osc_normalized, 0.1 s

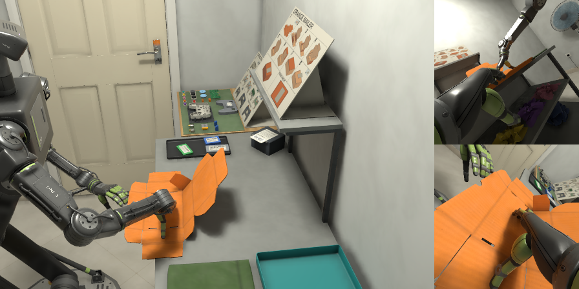R 464 -80 756, 2 2 -100, 4 100 2, 96, tips 16 -37 105, 20 131 108, 2 132 107, -12 131 104, -31 125 83. L 285 67 730, 52 -58 -63, -43 46 -78, 96, tips 15 7 123, 21 -107 122, 4 -111 122, -12 -102 122, -28 -106 101. Base. Camera 476 -1338 1850, 13 85 -52, 99 -16 -1

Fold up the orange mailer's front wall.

[0.000, 0.000, 0.000, 0.000, 0.000, 0.000, -1.00, -0.008, 0.001, -0.005, 0.000, 0.000, 0.000, 0.006, -0.003, -0.001, 0.000, 0.000, 0.000, 0.000, 0.000, 0.000, 0.014, -0.004, 0.055, 0.031, 0.035, 0.026, -0.97, 0.000, -0.010, 0.003, 0.000, 0.007, 0.001, 0.000, 0.008, 0.003, 0.000, 0.000, 0.000, 0.000, 0.000, 0.000, 0.000, 0.000, 0.000]
